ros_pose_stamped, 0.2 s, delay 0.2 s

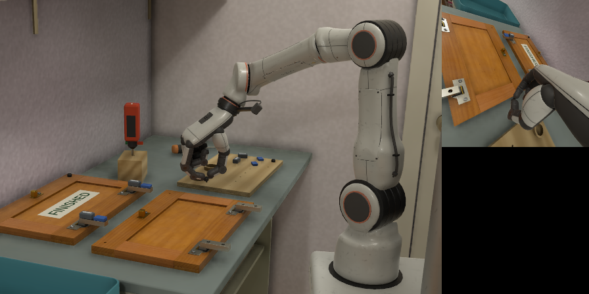R 471 -214 860, -7 -5 -100, 91 40 -8, 0, tips 25 52 154, 26 79 157, 9 62 97, -14 58 86, -31 57 78. Camera 274 1383 1391, 10 -96 -26, -99 -11 3
pose: {position: {x: 0.4714, y: -0.2141, z: 0.8597}, orientation: {x: -0.547, y: -0.836, z: 0.039, w: 0.016}}
gripper: {position: 0.0000}
thumb: {thumb_x: 0.0247, thumb_y: 0.0520, thumb_z: 0.1543}
index: {index_x: 0.0260, index_y: 0.0792, index_z: 0.1569}
middle: {middle_x: 0.0094, middle_y: 0.0617, middle_z: 0.0974}
ring: {ring_x: -0.0144, ring_y: 0.0579, ring_z: 0.0862}
little: {little_x: -0.0305, little_y: 0.0572, little_z: 0.0782}

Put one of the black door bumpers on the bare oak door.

pose: {position: {x: 0.5194, y: -0.1241, z: 0.8597}, orientation: {x: -0.530, y: -0.847, z: 0.043, w: 0.019}}
thumb: {thumb_x: 0.0248, thumb_y: 0.0538, thumb_z: 0.1534}
index: {index_x: 0.0266, index_y: 0.0768, index_z: 0.1555}
middle: {middle_x: 0.0093, middle_y: 0.0617, middle_z: 0.0978}
ring: {ring_x: -0.0147, ring_y: 0.0582, ring_z: 0.0858}
little: {little_x: -0.0299, little_y: 0.0572, little_z: 0.0783}
